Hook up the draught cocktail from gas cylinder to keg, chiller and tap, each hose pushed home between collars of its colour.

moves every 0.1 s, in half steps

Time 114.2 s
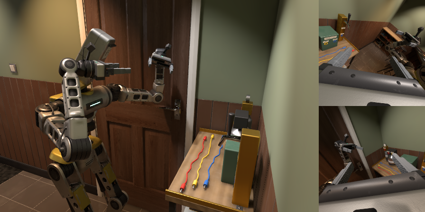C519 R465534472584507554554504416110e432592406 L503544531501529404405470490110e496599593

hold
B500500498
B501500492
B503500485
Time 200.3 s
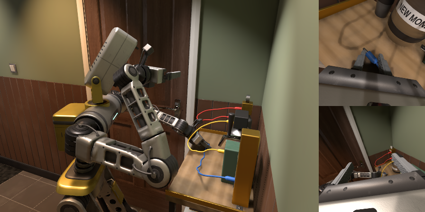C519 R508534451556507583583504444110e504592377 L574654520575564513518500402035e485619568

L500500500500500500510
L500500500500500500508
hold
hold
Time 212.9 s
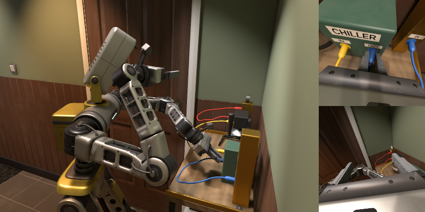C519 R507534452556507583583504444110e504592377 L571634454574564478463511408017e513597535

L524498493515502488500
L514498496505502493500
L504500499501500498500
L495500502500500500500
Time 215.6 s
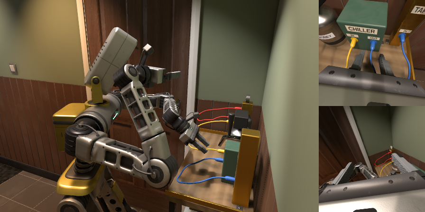C519 R508534451556507583583504444110e504592377 L554621460575563480463514408049e511592543

L430444530482500509500e484478545
L443454524485500505500
L455464518490500505500
L473478512494500504500
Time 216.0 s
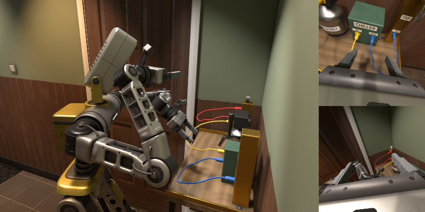C519 R508534451556507583583504444110e504592377 L541610465572564473463502407081e508589551

L487490506497500503500
L495496502
hold
hold
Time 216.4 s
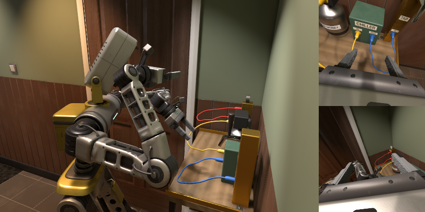C519 R508534451556507583583504444110e504592377 L539609466571565472463500407081e508588552

hold
hold
hold
hold
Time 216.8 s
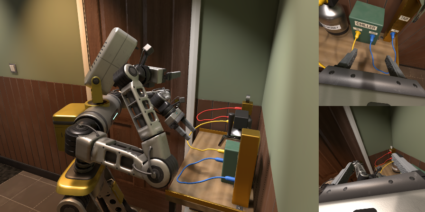C519 R508534451556507583583504444110e504592377 L539609466571565472463500407081e508588552

hold
hold
hold
hold
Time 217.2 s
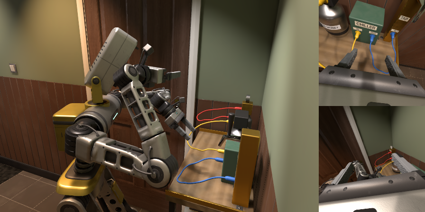C519 R508534451556507583583504444110e504592377 L539609466571565472463500407081e508588552

done
